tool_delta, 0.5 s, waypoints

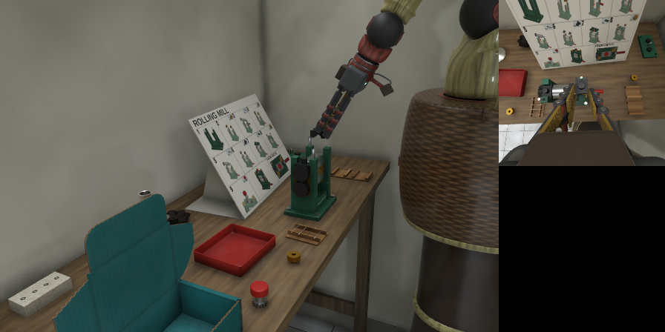R 198 267 1055, -43 87 24, 49 0 87, 27. Camera 490, -2 33 94, 100 5 0

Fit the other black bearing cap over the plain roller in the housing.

R493499514500500500487
